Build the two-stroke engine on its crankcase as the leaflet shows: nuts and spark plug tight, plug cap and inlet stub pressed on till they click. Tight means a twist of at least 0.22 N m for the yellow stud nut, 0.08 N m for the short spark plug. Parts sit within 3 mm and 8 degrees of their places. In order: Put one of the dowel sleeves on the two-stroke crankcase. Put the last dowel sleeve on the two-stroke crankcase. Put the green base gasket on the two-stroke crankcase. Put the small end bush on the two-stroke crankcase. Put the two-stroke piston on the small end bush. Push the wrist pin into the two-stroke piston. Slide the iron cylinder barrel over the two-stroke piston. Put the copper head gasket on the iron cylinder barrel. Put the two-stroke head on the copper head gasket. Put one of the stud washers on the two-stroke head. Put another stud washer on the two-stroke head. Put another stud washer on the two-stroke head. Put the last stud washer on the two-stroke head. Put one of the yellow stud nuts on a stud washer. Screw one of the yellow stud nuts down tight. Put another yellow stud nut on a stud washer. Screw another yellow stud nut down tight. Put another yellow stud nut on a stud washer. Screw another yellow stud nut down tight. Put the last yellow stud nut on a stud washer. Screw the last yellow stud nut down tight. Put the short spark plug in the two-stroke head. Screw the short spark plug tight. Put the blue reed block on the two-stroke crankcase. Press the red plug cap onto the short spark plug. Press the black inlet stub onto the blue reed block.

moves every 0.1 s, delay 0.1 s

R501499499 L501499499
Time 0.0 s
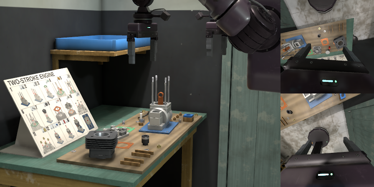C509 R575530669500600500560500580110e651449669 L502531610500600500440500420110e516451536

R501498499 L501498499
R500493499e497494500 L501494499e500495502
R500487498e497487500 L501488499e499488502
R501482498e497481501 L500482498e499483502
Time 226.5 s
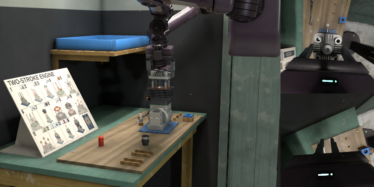C509 R530583773519595523579500438022e579474756 L522555697506598520595500470091e510471611

hold
hold
hold
L501508498
L501517498
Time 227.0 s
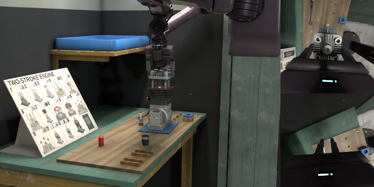C509 R530583773519595523579500438022e579474756 L521555697506598520595500470091e510471611

L500519498
L500516499
L501511499
L501507499
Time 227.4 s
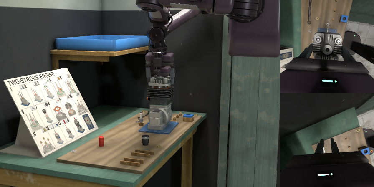C509 R530583773519595523579500438022e579474756 L521563697507598519595500470091e510475612

hold
hold
hold
hold
hold
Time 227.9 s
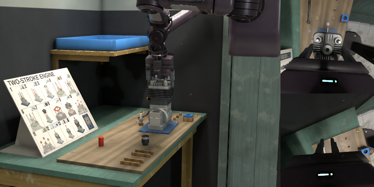C509 R530583773519595523579500438022e579474756 L521565697506598520595500470091e510477612

L501500498500500500513
hold
hold
hold
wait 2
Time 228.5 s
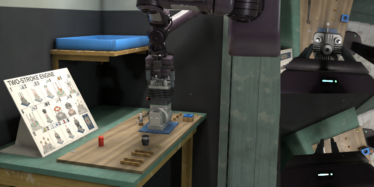C509 R530583773519595523579500438022e579474756 L521566697507598520595500470100e510477612

hold
hold
L500488499
L500477499
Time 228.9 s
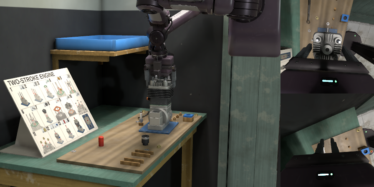C509 R530583773519595523579500438022e579474756 L522565697507598519595499470104e510477612

L500472497
L501473493500501500494
L499478487499502500500
L497485479498502501487
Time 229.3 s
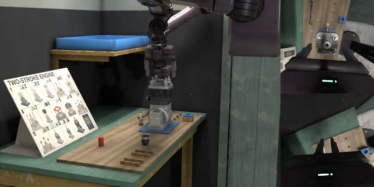C509 R530583773519596523579500438022e579474756 L521554696507598519595500469104e509471610

L496491473499502501500
L495496469499503500492
L494506464497504501500
L493517460497505501490
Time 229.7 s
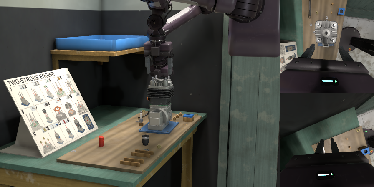C509 R530583773519595523579500438022e579474756 L519551684506598517594500465083e508468601

L493526456497505501500
L492531452497506501491e497508469
L491533450497506501500
L492533450496506502491
